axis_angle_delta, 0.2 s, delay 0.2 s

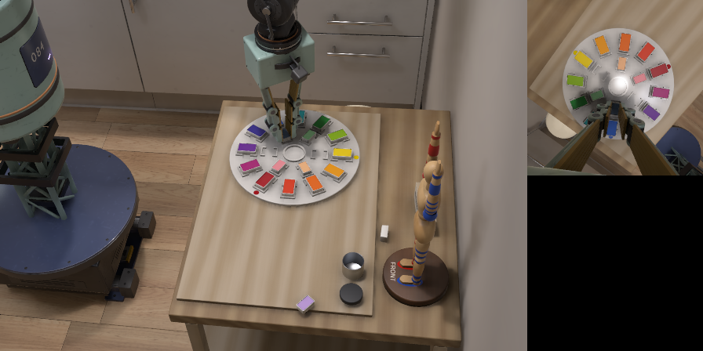R 727 -140 48, 0 0 -100, -86 -51 0, 18. Camera 903 -1215 1129, -14 65 -75, 99 14 -6

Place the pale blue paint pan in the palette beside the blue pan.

position: 0.0 0.0 0.0; rotation: -0.33 -0.93 -0.16 0.1; gripper: 3.3
